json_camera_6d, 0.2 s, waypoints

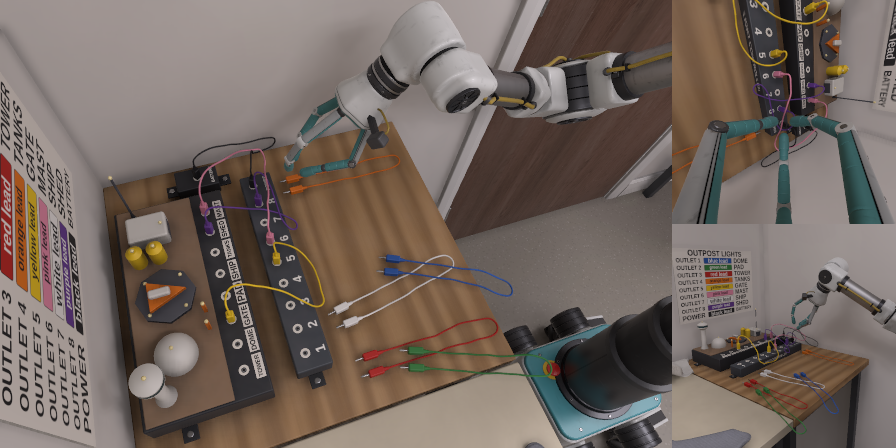R -65 -101 815, -64 49 59, -74 -60 -30, 20, tips 0 -17 199, 14 8 199, -14 8 200. Base. Camera 802, 5 -51 -86
{"arm": {"position": [-0.065, -0.101, 0.815], "rotation": [-0.210, 0.627, -0.750, -0.740, -0.603, -0.298], "gripper": 0.020, "thumb": [0.000, -0.017, 0.199], "index": [0.014, 0.008, 0.199], "middle": [-0.014, 0.008, 0.200]}, "base": [0.000, 0.000, 0.000]}

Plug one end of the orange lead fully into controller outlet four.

{"arm": {"position": [-0.059, -0.119, 0.851], "rotation": [-0.487, 0.335, -0.807, -0.582, -0.813, 0.014], "gripper": 0.020, "thumb": [0.000, -0.017, 0.199], "index": [0.014, 0.008, 0.199], "middle": [-0.015, 0.008, 0.199]}, "base": [0.000, 0.000, 0.000]}
